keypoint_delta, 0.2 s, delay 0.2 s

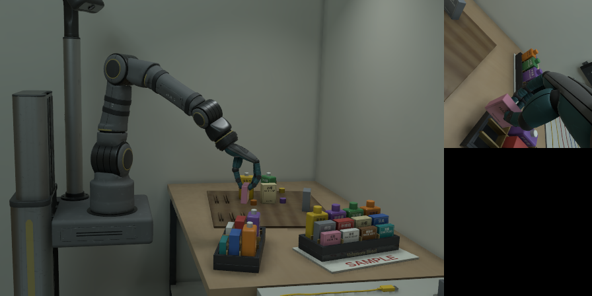R 73 325 1403, 1 100 -9, 99 -2 -11, 12, tips 13 26 104, 18 51 105, 3 50 106. Base. Camera 470, 0 16 99, 100 -2 0

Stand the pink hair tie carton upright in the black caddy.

R466542462511500500487500501t501508498i500495499m500497499 B500500500
